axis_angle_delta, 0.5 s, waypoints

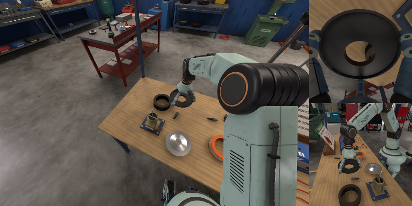R 551 182 167, 2 1 -100, 0 100 1, 142, tips 0 -87 143, 74 43 144, -74 43 144. Base. Camera 45 231 709, 60 17 -78, 27 -96 0

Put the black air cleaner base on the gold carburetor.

position: -8.3 8.1 5.7; rotation: 0.48 0.88 0.00 0.6; gripper: 14.1; thumb: 0.0 2.4 0.7; index: -3.3 -1.9 0.8; middle: 3.2 -2.0 0.8
base: 0.0 0.0 0.0
